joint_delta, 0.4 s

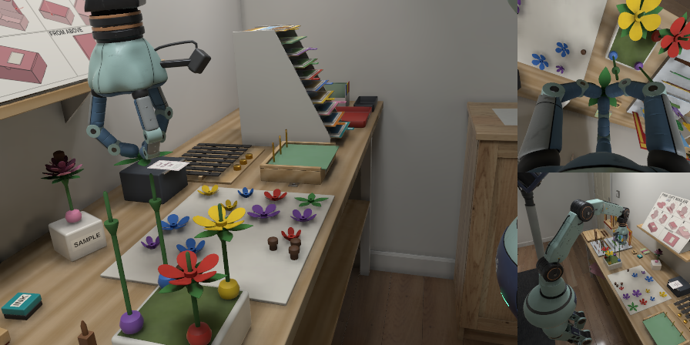R joints -21 31 74 -6 68 -59, 538 188 1051, 0 -5 -100, 15 99 -5, 9, tips 0 -12 132, 12 5 132, -10 6 132. Torso joints 284. Base. Camera 191 677 1236, 34 -87 -36, -94 -33 -7

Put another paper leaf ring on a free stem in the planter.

R481492531500484520491t500502499i498499499m502499499
